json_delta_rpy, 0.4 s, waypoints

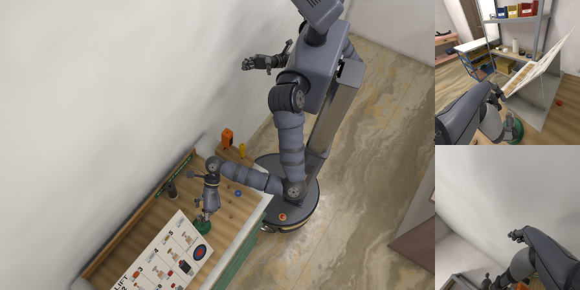R 265 -58 379, -5 96 28, 99 1 15, 96, tips 15 -12 123, 21 106 124, 4 106 125, -13 107 122, -28 104 102. L 259 601 188, 36 34 -87, 69 -73 0, 21, tips 17 -21 107, 17 -72 108, 6 -43 74, -10 -39 65, -21 -39 59. Camera -21 972 1500, 22 -46 -86, -92 -40 -2

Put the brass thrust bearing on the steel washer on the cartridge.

{"right": {"position": {"x": 0.3, "y": 0.0, "z": -0.1}}, "left": {"position": {"x": 44.3, "y": -13.9, "z": 17.0}, "rotation": {"roll": 0.0, "pitch": 0.1, "yaw": 0.0}, "thumb": {"thumb_x": -0.1, "thumb_y": 0.1, "thumb_z": 0.0}, "index": {"index_x": 0.0, "index_y": 0.2, "index_z": -0.1}, "middle": {"middle_x": 0.0, "middle_y": 0.0, "middle_z": 0.2}, "ring": {"ring_x": 0.0, "ring_y": -1.0, "ring_z": 0.5}, "little": {"little_x": 0.7, "little_y": 0.2, "little_z": -0.2}}}
